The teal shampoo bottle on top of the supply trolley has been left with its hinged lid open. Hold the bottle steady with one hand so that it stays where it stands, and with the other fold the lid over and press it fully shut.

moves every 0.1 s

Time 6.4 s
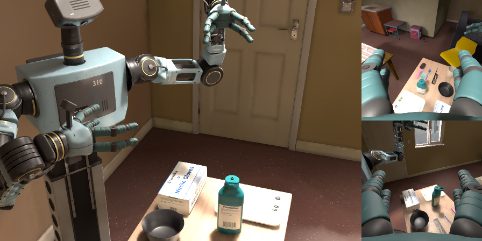C529 R459611450566507574574503433112t519434631i519566631m481566631r481434631e383657451 L533585538509529405400500491112t519566631i519434631m481434631r481566631e524641615

R498500501 L498499500t500499500i500501500m500501500r500499500
R502503504500501500500 L498504496502501499500t500488500i500512500m500512500r500488500
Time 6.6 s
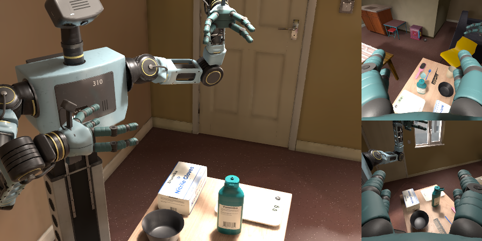C529 R459611450566507574574503433112t519434631i519566631m481566631r481434631e383658451 L533585538509529405400500491112t519565631i519435631m481435631r481565631e524641615

R507510508500502500500 L498512489504502499500
R516519515499505500500 L497524478508503498500t500489500i500511500m500511500r500489500
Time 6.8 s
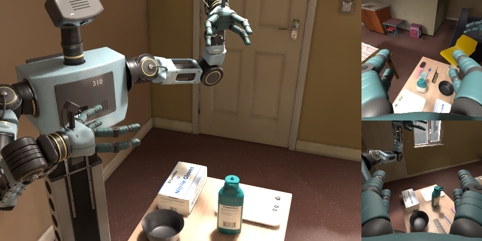C529 R461613452567507574574503432112t519434631i519566631m481566631r481434631e383659452 L533587536508532405400501492095t519555631i519444631m481444631r481556631e524641615

R524528522499507501500 L497534468512505497500t500489500i500511500m500511500r500489500
R530535528499509501500 L497542460516506496500t500489500i500511500m500511500r500489500
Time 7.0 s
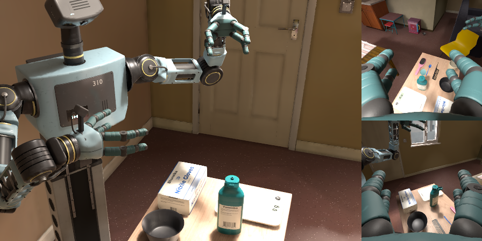C529 R466618455571508570570503429112t519434631i519566631m481566631r481434631e382662454 L532594530506538408400503495084t519549631i519449631m481449631r481551631e524641615

R534538530499510502500 L496546456517507495500t500489500i500511500m500511500r500489500
R535540532499510502500 L496548455517507495500t500489500i500511500m500511500r500489500
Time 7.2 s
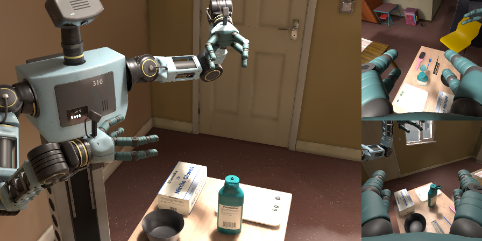C529 R472625460575509566566503425112t519434631i519566631m481566631r481434631e382667457 L532602523503548412400506500071t519543631i519456631m481456631r481544631e524637616

R535541532498511502500 L496549455517507495500t500489500i500511500m500511500r500489500
R535541533498511501500 L497549456517507495500t500489500i500511500m500511500r500489500e485417515
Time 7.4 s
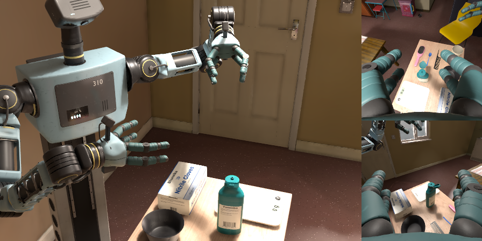C529 R479632466578511561561503421112t519434631i519566631m481566631r481434631e382671460 L531610515501556417401509505058t519536631i519462632m481462632r481538632e523630619

R534540532498512501500 L498548457517506495500t500488500i500511500m500511500r500489500e482405502
R534540532499513501500 L497547456517506496500t500488500i500512500m500512500r500488500
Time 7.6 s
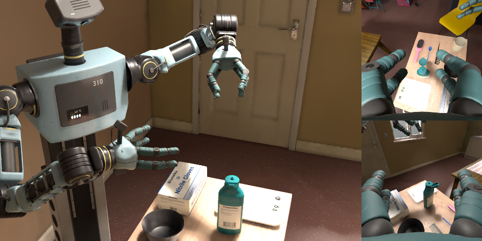C529 R485639471582512556556503417112t519434631i519566631m481566631r481434631e382675464 L532619508500565424401511509044t519529632i519468632m481468632r481532632e520614621

R534541532499513502500 L496547455516506496500t500487500i500512500m500512500r500488500
R535542532498514502500 L495547454516507496500t500494499i500512499m500512499r500488499
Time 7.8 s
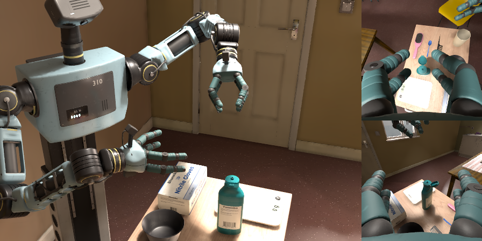C529 R491646476586513549549503413112t519434631i519566631m481566631r481434631e382679468 L531627501499572431402512514030t519521632i519475632m481475632r481525632e518599616

R536542532498515503500 L496547454515507496500t500494499i500506499m500506499r500494499
R536541533498516503500 L495546456515507496500t500494500i500506500m500506500r500494500
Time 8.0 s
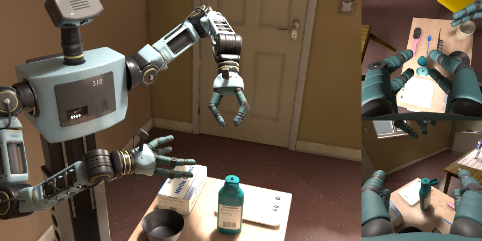C529 R498653481590515541541503409112t519434631i519566631m481566631r481434631e383682471 L531635493498578438403512519023t519519631i519479631m481479631r481521631e518591606

R536540533498517503500 L495544457514506496500t500496500i500505500m500505500r500495500
R534540533498517502500 L494543458514506495500t500496500r500495500e504493432
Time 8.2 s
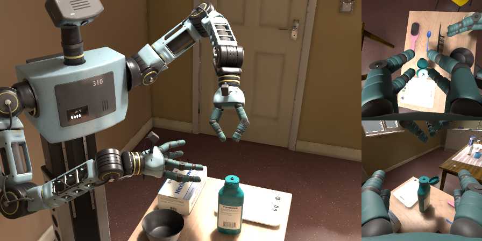C529 R504660486593517532532502405112t519434631i519566631m481566631r481434631e384685476 L531643486498584445404513523017t519515631i519482631m481482631r481518631e519587594

R532541531498517502500 L494542459513506496500t500495500i500505500m500505500r500495500e508508434
R527544526498516502500 L495542460513506496500i500505500m500505500r500495500e511521437
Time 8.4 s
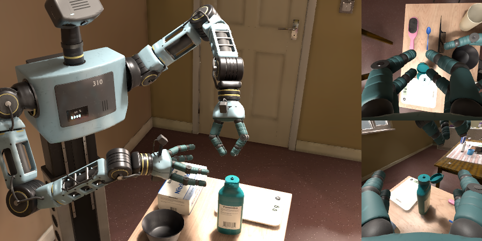C529 R510667491596518523523502403112t519434631i519566631m481566631r481434631e387688483 L530650479498588453405513528012t519512631i519484631m481484631r481515631e520587583

R521546518498514502500 L496541460512505496500t500495500i500505500m500505500r500495500e507524438
R514544511498512502500 L496537465511504497500t500495500i500505500m500505500r500495500e504526445
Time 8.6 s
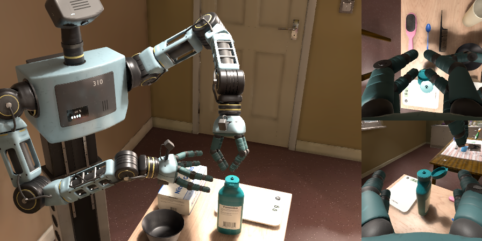C529 R514675494597519515515501401112t519434631i519566631m481566631r481434631e388690490 L530657473499591460406513532006t519510631i519487631m481487631r481512631e521591573

R508537506499509502500 L495529471508504497500t500495500i500505500m500505500r500495500e505530456
R503524503499506501500 L496519481505503498500t500495500i500505500m500505500r500495500e506528472
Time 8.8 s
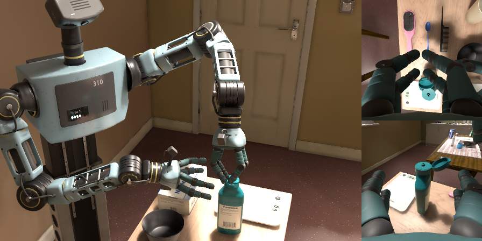C529 R515681494597520510510500400112t519434631i519566631m481566631r481434631e389692495 L529662468499593465407512535000t519507631i519490631m481490631r481510631e522596564

R500512502 L497509490i500505500m500505500r500495500e505519486
Lt500499500r500497500
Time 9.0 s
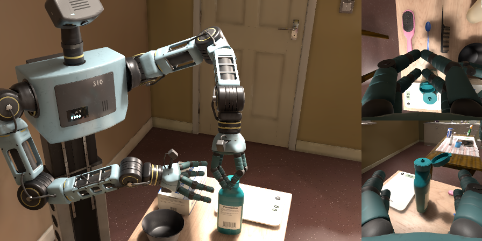C529 R516683494598521508508500400112t519434631i519566631m481566631r481434631e388693498 L529664467499594466407512536000t519505631i519492632m481493631r481507631e523600561

Lt500492496i500512494m500512494r500489494
Lt500490495i500515493m500514493r500486493
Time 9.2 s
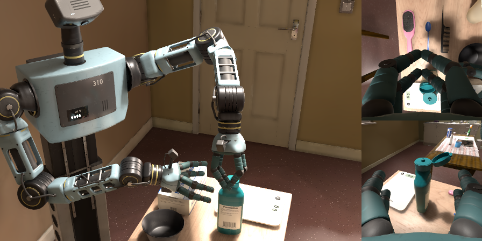C529 R516683495598521508508500400112t519434631i519566631m481566631r481434631e388693498 L529664467499594466407512536000t519505631i519493631m481494631r481506631e523600561

Lt500496499i500506498m500505498r500495498
Lt500496499i500505498
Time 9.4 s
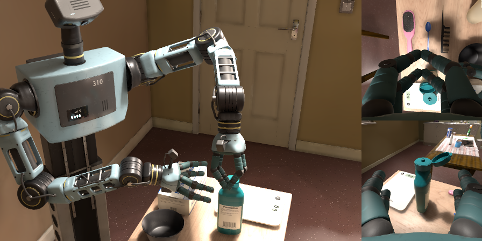C529 R516683495597521508508500400112t519434631i519566631m481566631r481434631e388693498 L529664467499594465407512536000t519505631i519493631m481494631r481506631e523600561

Lt500497499i500504498m500503499r500496499
R498499500 L498499501t500497498m500504498r500496498
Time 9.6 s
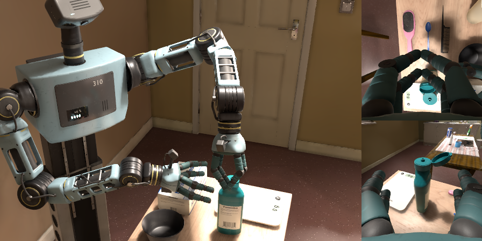C529 R516683495597521508508500400112t519434631i519566631m481566631r481434631e388693498 L529664466499594465407512536000t519505631i519492631m481494631r481507631e523600561

R497499500 L497499501
Lm500504498
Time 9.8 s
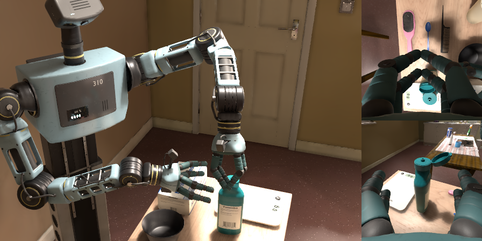C529 R515683495597521508508500400112t519434631i519566631m481566631r481434631e388693498 L529664467499594465407512536000t519505631i519492631m481494631r481506631e523600561

hold
hold
R500501500t500501500i500499500m500499500r500501500 Lt500498499
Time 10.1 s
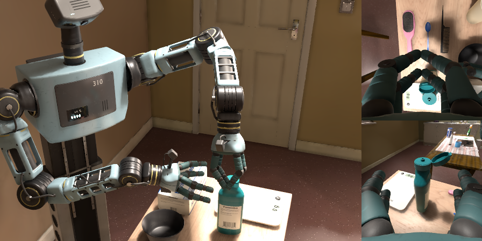C529 R515683494597521508508500400112t519434631i519566631m481566631r481434631e388693498 L529664467499594465407512536000t519505631i519492631m481494631r481506631e523600561

R503508500t500505500i500495500m500495500r500505500 L499505500m500503498
R508517501t500511500i500489500m500489500r500511500 L499511500
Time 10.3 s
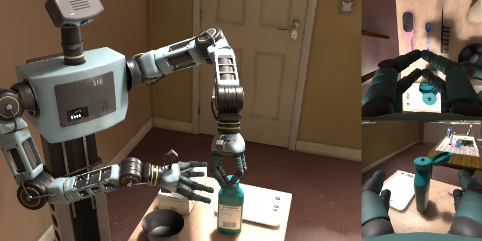C529 R516684494597521508508500400112t519436631i519564631m481564631r481436631e388693498 L529664467499594465407512536000t519505631i519492631m481494631r481506631e523600561

R515526501t500509500i500493500m500493500r500507500 L499519500i500504498
R520531501t500503501i500494502m500494502r500506502 L500524501
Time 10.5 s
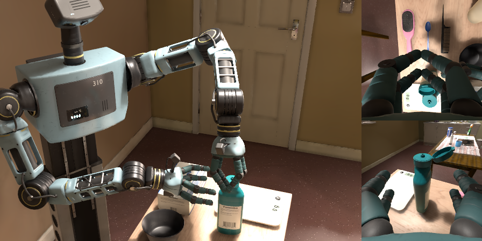C529 R518688495597521508508500400098t519444631i519558631m481558631r481442631e389692497 L529667466499594465407512536000t519505631i519492631m481493630r481506631e523601561

R524529501t500503500i500497500m500497500r500503500 L500527501
R525525502t500510499i500490499m500490499r500510499 L500526502
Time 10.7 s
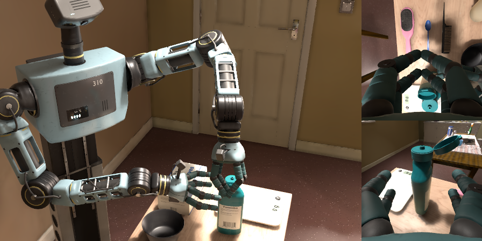C529 R522693495598521508508500400096t519444632i519556632m481556632r481444632e392691497 L529672466499594465407512536000t519505631i519492631m481493630r481506631e524603560

R526517503t500510499i500492499m500492499r500508499 L500523504
R526512502t500510499i500491499m500491499r500509499 L500520506
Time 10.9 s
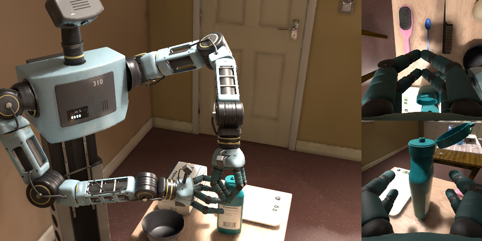C529 R527697495598521508508500400082t519452631i519550632m481550632r481450632e397689496 L529676467499594465407512536000t519505631i519492631m481493630r481506631e524604560

R524508503t500512500i500489500m500489500r500511500 L500516509
R521505502t500512500i500489500m500489500r500511500e523485491 L499512509
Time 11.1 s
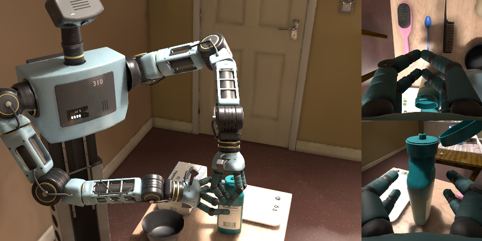C529 R532699495598521508508500400072t519457631i519545631m481545631r481455631e401687496 L530679468499594465407512536000t519505631i519492631m481493630r481506631e525605560

R513503502t500506500i500489500m500489500r500511500e516489492 L499506507
Rt500504500i500496500m500496500r500504500e509493493
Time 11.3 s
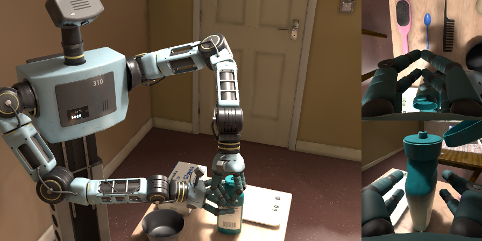C529 R535699496598521508508500400059t519464631i519539631m481539631r481461631e404685494 L530681469499594465407512536000t519505631i519492631m481493630r481506631e525605561

R500500500i500496500m500496500r500504500 Lt500498499r500497499
Rt500505499i500495499m500495499r500505499
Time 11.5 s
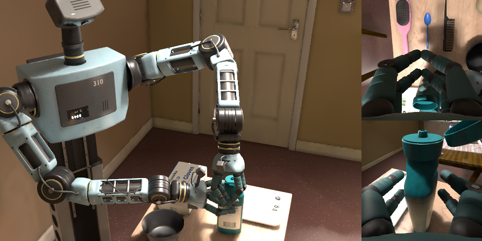C529 R535700496597521508508500400056t519465631i519537631m481537631r481463631e405685494 L530681470499594465407513536000t519505631i519492631m481493630r481506631e525605562

Rt500504500i500495500m500495500r500505500
Rt500505500i500495500m500495500r500505500 Li500503498r500497498
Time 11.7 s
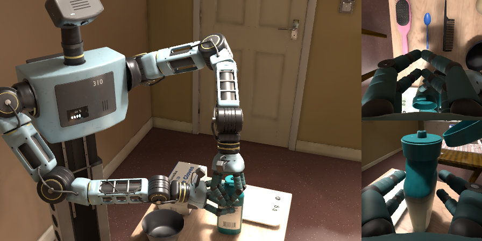C529 R535700496597521508508500400050t519468630i519534631m481534631r481466631e405685494 L530681470499594465407513536000t519505631i519492631m481493630r481506631e525605562

Rt500504501i500495500m500495500r500505500
Rt500504500i500495500m500495500r500505500
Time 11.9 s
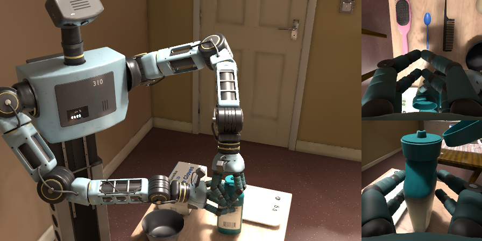C529 R535700496597521508508500400045t519471631i519532631m481531631r481469631e405684494 L530681470499594465407512536000t519505631i519492631m481493630r481506630e525605562

Rt500505500i500500499m500495500r500505500
Rt500501500i500498500m500498500r500502500
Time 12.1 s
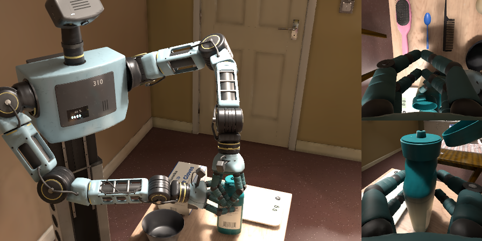C529 R535700496597521508508500400044t519472631i519532631m481530631r481470631e405684494 L530681470499594465407512536000t519505631i519492630m481493630r481506630e525605562

Rt500506499i500489498m500490498r500510498
Rt500510497i500480495m500482495r500517495
